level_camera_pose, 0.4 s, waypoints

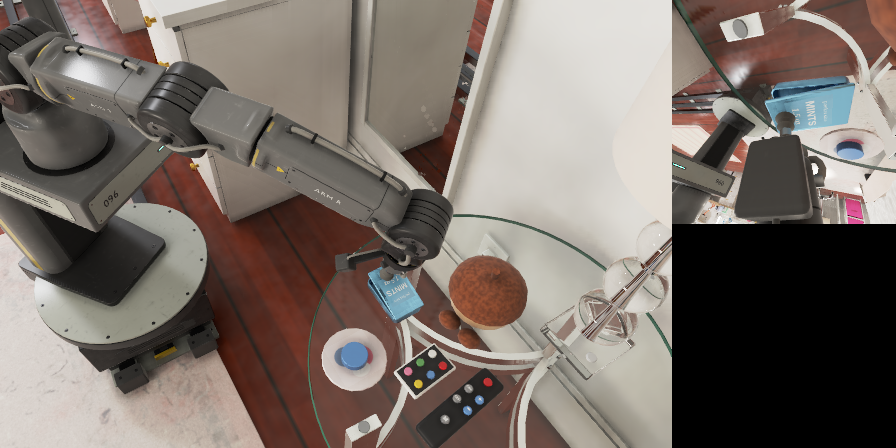R 92 700 449, -13 97 22, 48 26 -84, 0. Base. Camera 741, 1 78 62, 100 -1 0
R523675362487597522548526416000 B500500500

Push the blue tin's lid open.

R522674363485596525548529417040
